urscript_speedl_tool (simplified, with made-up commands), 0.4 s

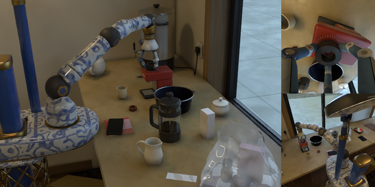R 34 698 1993, 3 100 -4, 100 -3 6, 54, tips 0 -34 146, 30 19 146, -31 18 147. Base. Camera 877, -1 40 92, 100 4 0

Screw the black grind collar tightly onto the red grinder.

speedl(in_tool([-0.001, -0.001, -0.002, 0.00, 0.00, 1.96]), a=5)
rq_move(185)
set_thumb([0.000, 0.000, 0.000])
set_index([0.001, -0.003, -0.004])
set_middle([0.002, -0.003, -0.003])
set_base([0.000, 0.000, 0.000])
